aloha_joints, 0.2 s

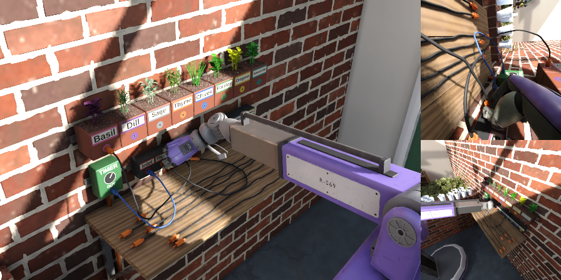R joints 13 79 193 57 -60 -142, 823 -30 90, 71 1 -70, -3 100 -1, 0, tips 18 40 121, 16 62 122, 7 32 69, -7 29 64, -17 31 56. Torso joints 711. Base. Camera -41 696 878, 58 -62 -53, -73 -68 0
[0.220, 1.377, 0.193, 0.987, -1.039, -2.481, 0.00, 0.018, 0.040, 0.121, 0.016, 0.062, 0.122, 0.007, 0.032, 0.069, -0.007, 0.029, 0.064, -0.017, 0.031, 0.056, 0.711, 0.000, 0.000, 0.000]

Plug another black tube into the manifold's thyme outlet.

[0.227, 1.378, 0.207, 0.995, -1.085, -2.512, 0.00, 0.018, 0.063, 0.108, 0.021, 0.034, 0.111, 0.007, 0.032, 0.069, -0.008, 0.029, 0.063, -0.016, 0.031, 0.057, 0.711, 0.000, 0.000, 0.000]
